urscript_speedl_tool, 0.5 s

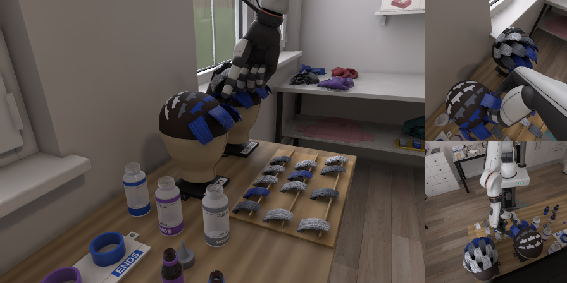R 32 189 748, -49 77 -41, 11 52 85, 17, tips 21 40 176, 21 93 177, 10 64 89, -14 61 80, -31 59 73. Base. Camera 449, -2 39 92, 100 4 0

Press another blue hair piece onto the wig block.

speedl(in_tool([-0.010, 0.001, -0.040, -0.03, -0.02, 0.00]), a=5)
rq_move(215)
set_thumb([-0.003, -0.032, 0.007])
set_index([-0.005, 0.029, 0.007])
set_middle([0.000, 0.000, 0.000])
set_ring([0.000, 0.000, 0.000])
set_little([0.000, 0.000, 0.000])
set_base([0.000, 0.000, 0.000])
